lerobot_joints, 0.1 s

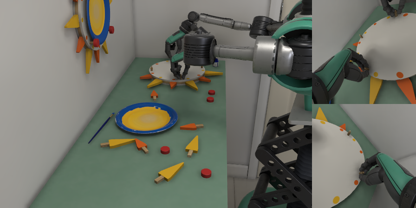R joints 74 40 -47 56 77 -65 -31, 692 -319 47, 0 -1 -100, 83 55 -1, 4, tips 15 36 124, 24 57 125, 6 54 126, -10 40 66, -22 39 59. L joints 99 5 -98 82 52 -75 85, 560 -110 44, 0 0 -100, -100 1 0, 5, tips 15 -35 124, 24 -57 125, 6 -53 125, -10 -40 66, -21 -39 59. Torso joints 192. Base. Camera 18 1131 603, 42 -78 -46, -89 -46 -3
{"right_j1.pos": 74.0, "right_j2.pos": 40.2, "right_j3.pos": -47.1, "right_j4.pos": 55.7, "right_j5.pos": 76.6, "right_j6.pos": -65.1, "right_j7.pos": -30.7, "right_grip.pos": 5, "right_thumb_x.pos": 15.1, "right_thumb_y.pos": 36.3, "right_thumb_z.pos": 124.4, "right_index_x.pos": 23.9, "right_index_y.pos": 57.0, "right_index_z.pos": 125.2, "right_middle_x.pos": 6.3, "right_middle_y.pos": 54.4, "right_middle_z.pos": 126.1, "right_ring_x.pos": -9.8, "right_ring_y.pos": 40.3, "right_ring_z.pos": 66.1, "right_little_x.pos": -21.6, "right_little_y.pos": 39.1, "right_little_z.pos": 59.5, "left_j1.pos": 98.7, "left_j2.pos": 5.0, "left_j3.pos": -98.3, "left_j4.pos": 82.4, "left_j5.pos": 51.6, "left_j6.pos": -75.2, "left_j7.pos": 84.9, "left_grip.pos": 5, "left_thumb_x.pos": 15.5, "left_thumb_y.pos": -35.4, "left_thumb_z.pos": 124.4, "left_index_x.pos": 24.0, "left_index_y.pos": -56.9, "left_index_z.pos": 125.2, "left_middle_x.pos": 6.4, "left_middle_y.pos": -53.4, "left_middle_z.pos": 125.4, "left_ring_x.pos": -9.7, "left_ring_y.pos": -40.2, "left_ring_z.pos": 66.0, "left_little_x.pos": -21.2, "left_little_y.pos": -38.8, "left_little_z.pos": 59.4, "t1.pos": 191.9, "forward.pos": 0.0, "left.pos": 0.0, "turn_left.pos": 0.0}

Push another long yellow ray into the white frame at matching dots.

{"right_j1.pos": 72.0, "right_j2.pos": 43.1, "right_j3.pos": -46.9, "right_j4.pos": 60.4, "right_j5.pos": 75.7, "right_j6.pos": -64.3, "right_j7.pos": -26.3, "right_grip.pos": 3, "right_thumb_x.pos": 15.0, "right_thumb_y.pos": 34.9, "right_thumb_z.pos": 124.2, "right_index_x.pos": 23.9, "right_index_y.pos": 53.7, "right_index_z.pos": 125.2, "right_middle_x.pos": 6.3, "right_middle_y.pos": 53.4, "right_middle_z.pos": 125.2, "right_ring_x.pos": -9.9, "right_ring_y.pos": 40.3, "right_ring_z.pos": 66.4, "right_little_x.pos": -21.1, "right_little_y.pos": 39.3, "right_little_z.pos": 59.2, "left_j1.pos": 98.5, "left_j2.pos": 6.2, "left_j3.pos": -98.0, "left_j4.pos": 81.0, "left_j5.pos": 52.0, "left_j6.pos": -72.4, "left_j7.pos": 80.8, "left_grip.pos": 0, "left_thumb_x.pos": 14.9, "left_thumb_y.pos": -37.1, "left_thumb_z.pos": 124.4, "left_index_x.pos": 24.0, "left_index_y.pos": -51.9, "left_index_z.pos": 125.2, "left_middle_x.pos": 6.4, "left_middle_y.pos": -50.5, "left_middle_z.pos": 125.3, "left_ring_x.pos": -9.8, "left_ring_y.pos": -40.0, "left_ring_z.pos": 66.1, "left_little_x.pos": -20.7, "left_little_y.pos": -39.1, "left_little_z.pos": 58.7, "t1.pos": 191.9, "forward.pos": 0.0, "left.pos": 0.0, "turn_left.pos": 0.0}
